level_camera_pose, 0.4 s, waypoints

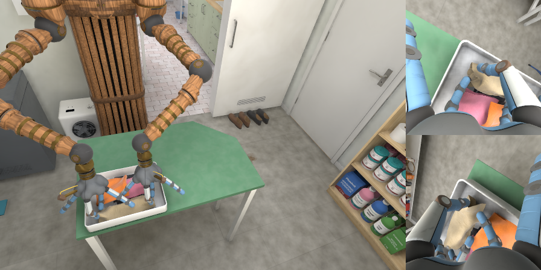R -360 968 465, 13 93 -35, -4 36 93, 31, tips 0 -25 179, 146 0 158, 0 25 179, -146 0 157. L -146 970 541, 13 93 -35, 5 -36 -93, 31, tips 0 25 179, 144 0 159, 0 -26 179, -145 0 159. Base. Camera 1860, 7 70 71, 100 -9 0
R410742366513593465496536593031t500500500i500500500m500500500r500500500 L463743385513593465505464407031t500500500i500500500m500500500r500500500 B500500500

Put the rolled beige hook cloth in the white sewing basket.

R407736366513593465496536593032t500500499i501500500m500501500 L465736387513593465505464407032i501500499m500499500r499500499
